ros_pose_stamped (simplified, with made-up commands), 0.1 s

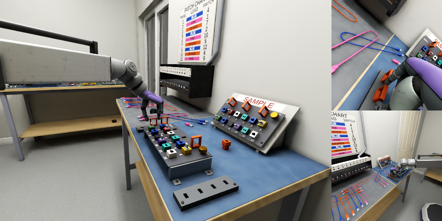R 628 553 52, 0 0 -100, 99 16 0, 20, tips 15 20 122, 15 74 123, 6 37 87, -8 32 78, -18 32 70. Base. Camera 530 -89 285, 22 93 -29, 97 -23 2
pose: {position: {x: 0.6277, y: 0.5528, z: 0.0519}, orientation: {x: -0.648, y: -0.762, z: 0.001, w: 0.001}}
gripper: {position: 0.0199}
thumb: {thumb_x: 0.0145, thumb_y: 0.0203, thumb_z: 0.1220}
index: {index_x: 0.0149, index_y: 0.0738, index_z: 0.1233}
middle: {middle_x: 0.0060, middle_y: 0.0367, middle_z: 0.0868}
ring: {ring_x: -0.0083, ring_y: 0.0316, ring_z: 0.0782}
little: {little_x: -0.0183, little_y: 0.0322, little_z: 0.0705}
base: {forward: 0.0000, left: 0.0000, turn_left: 0.000}

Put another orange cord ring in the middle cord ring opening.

pose: {position: {x: 0.6279, y: 0.5527, z: 0.0522}, orientation: {x: -0.647, y: -0.762, z: 0.001, w: 0.001}}
gripper: {position: 0.0189}
thumb: {thumb_x: 0.0146, thumb_y: 0.0206, thumb_z: 0.1220}
index: {index_x: 0.0149, index_y: 0.0705, index_z: 0.1232}
middle: {middle_x: 0.0057, middle_y: 0.0362, middle_z: 0.0864}
ring: {ring_x: -0.0083, ring_y: 0.0316, ring_z: 0.0780}
little: {little_x: -0.0180, little_y: 0.0321, little_z: 0.0707}
base: {forward: 0.0003, left: 0.0001, turn_left: 0.000}
